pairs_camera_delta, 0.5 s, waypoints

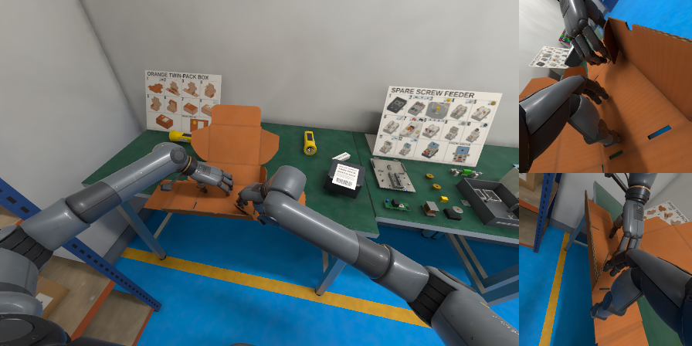R -18 124 623, 4 69 72, -77 -44 47, 75, tips 17 0 124, 28 92 125, 6 93 125, -17 92 121. L -159 66 716, 5 54 84, -100 -1 7, 71, tips 16 -2 123, 27 -90 124, 6 -90 124, -16 -90 121. Base. Head 9 43. Camera 1355, 0 -73 -68

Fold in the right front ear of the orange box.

R: position x=+50 y=-11 z=+7 rotation rx=+1.2 ry=+2.8 rz=+1.5 grip=-1 thumb thumb_x=+0 thumb_y=+0 thumb_z=+0 index index_x=+0 index_y=+0 index_z=+0 middle middle_x=+0 middle_y=+0 middle_z=+0 ring ring_x=+0 ring_y=+1 ring_z=+0 | L: position x=-1 y=+10 z=+8 rotation rx=-0.8 ry=-0.3 rz=+0.2 grip=-2 thumb thumb_x=+1 thumb_y=-2 thumb_z=+0 index index_x=+0 index_y=+0 index_z=+0 middle middle_x=+0 middle_y=+1 middle_z=+0 ring ring_x=+0 ring_y=+0 ring_z=+0 | base forward=+0 left=+0 turn_left=+0.0 | head pan=+0.2 tilt=+0.0
